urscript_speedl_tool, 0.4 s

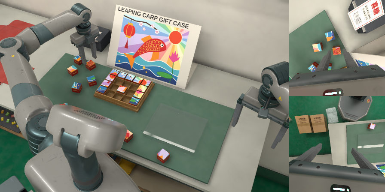R 351 870 598, 0 100 0, -78 0 62, 128. L -277 1051 1163, 0 100 0, 72 0 69, 50. Base. Camera 1921, -1 75 66, 100 1 0

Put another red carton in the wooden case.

speedl(in_tool([0.000, 0.000, 0.000, 0.00, 0.00, 0.00]), a=5) # right
rq_move(0) # right
speedl(in_tool([0.000, 0.002, 0.041, 0.00, 0.00, 0.00]), a=5) # left
rq_move(171) # left
set_base([0.000, 0.000, 0.000])
